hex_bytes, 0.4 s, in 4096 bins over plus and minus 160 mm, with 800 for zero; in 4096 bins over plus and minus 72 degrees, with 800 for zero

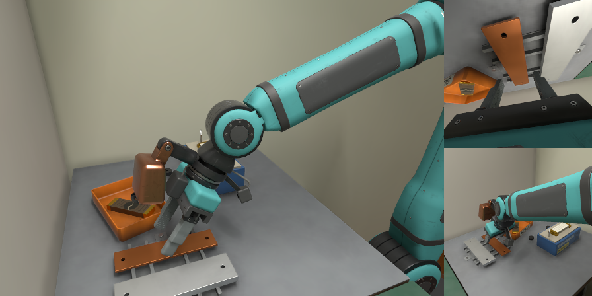R -99 356 409, -53 82 -21, 36 0 -93, 61. Camera 402, 0 42 91, 100 0 0

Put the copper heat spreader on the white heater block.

89E8028E6800800800711
